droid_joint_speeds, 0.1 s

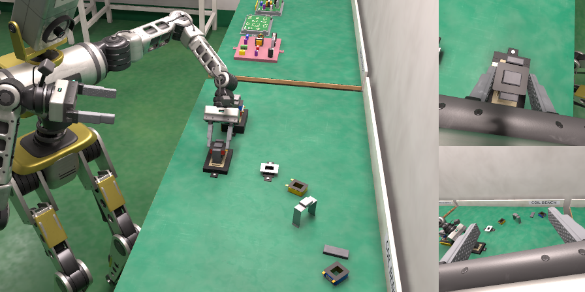R joints 58 23 -14 130 -117 84 14, 426 -54 427, 60 77 -21, 79 -61 5, 110. L joints 87 101 -110 112 -58 44 -67, 354 365 70, 36 -55 -75, -83 -55 0, 50. Torso joints 386. Base. Camera 1234 -547 972, -56 59 -58, 72 69 0

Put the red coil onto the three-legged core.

[0.00, 0.00, 0.00, 0.00, 0.00, 0.00, 0.00, 0.00, -0.07, -0.10, -0.14, -0.11, 0.14, -0.17, -0.22, 0.62, 0.000, 0.000, 0.000, 0.00]
